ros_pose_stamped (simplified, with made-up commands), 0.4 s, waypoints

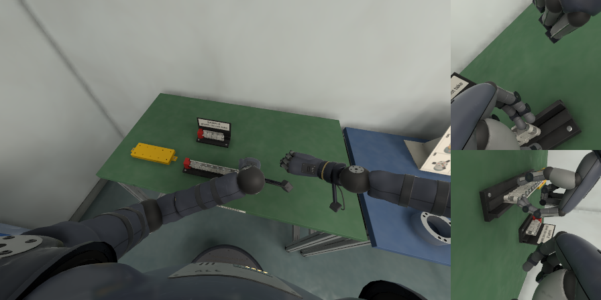R 493 -201 111, 77 6 -64, -7 100 0, 25, tips 15 19 124, 15 74 125, 7 44 74, -10 40 66, -22 39 59. L 429 -54 67, 3 4 -100, -99 12 -3, 25, tips 15 -26 125, 23 -67 125, 6 -65 124, -10 -40 66, -21 -39 60. Base. Head 7 54. Camera 122 8 651, 59 7 -80, 12 -99 0
right_pose: {position: {x: 0.4931, y: -0.2010, z: 0.1108}, orientation: {x: -0.034, y: 0.905, z: 0.016, w: 0.423}}
right_gripper: {position: 0.0250}
right_thumb: {thumb_x: 0.0148, thumb_y: 0.0191, thumb_z: 0.1244}
right_index: {index_x: 0.0151, index_y: 0.0743, index_z: 0.1255}
right_middle: {middle_x: 0.0067, middle_y: 0.0439, middle_z: 0.0736}
right_ring: {ring_x: -0.0099, ring_y: 0.0402, ring_z: 0.0657}
right_little: {little_x: -0.0216, little_y: 0.0394, little_z: 0.0594}
left_pose: {position: {x: 0.4291, y: -0.0541, z: 0.0674}, orientation: {x: -0.665, y: 0.747, z: 0.004, w: 0.026}}
left_gripper: {position: 0.0250}
left_thumb: {thumb_x: 0.0149, thumb_y: -0.0260, thumb_z: 0.1246}
left_index: {index_x: 0.0234, index_y: -0.0667, index_z: 0.1249}
left_middle: {middle_x: 0.0062, middle_y: -0.0652, middle_z: 0.1236}
left_ring: {ring_x: -0.0099, ring_y: -0.0400, ring_z: 0.0664}
left_little: {little_x: -0.0214, little_y: -0.0393, little_z: 0.0600}
base: {forward: 0.0000, left: 0.0000, turn_left: 0.000}
head: {pan: 0.115, tilt: 0.936}

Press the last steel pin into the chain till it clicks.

right_pose: {position: {x: 0.4934, y: -0.2006, z: 0.1112}, orientation: {x: -0.034, y: 0.905, z: 0.016, w: 0.423}}
right_gripper: {position: 0.0257}
right_thumb: {thumb_x: 0.0147, thumb_y: 0.0194, thumb_z: 0.1244}
right_index: {index_x: 0.0150, index_y: 0.0750, index_z: 0.1256}
right_middle: {middle_x: 0.0067, middle_y: 0.0438, middle_z: 0.0728}
right_ring: {ring_x: -0.0099, ring_y: 0.0403, ring_z: 0.0652}
right_little: {little_x: -0.0214, little_y: 0.0394, little_z: 0.0594}
left_pose: {position: {x: 0.4287, y: -0.0531, z: 0.0789}, orientation: {x: -0.661, y: 0.750, z: 0.005, w: 0.023}}
left_gripper: {position: 0.0278}
left_thumb: {thumb_x: 0.0151, thumb_y: -0.0264, thumb_z: 0.1250}
left_index: {index_x: 0.0234, index_y: -0.0668, index_z: 0.1250}
left_middle: {middle_x: 0.0068, middle_y: -0.0719, middle_z: 0.1278}
left_ring: {ring_x: -0.0100, ring_y: -0.0399, ring_z: 0.0664}
left_little: {little_x: -0.0211, little_y: -0.0393, little_z: 0.0601}
base: {forward: -0.0001, left: 0.0000, turn_left: -0.001}
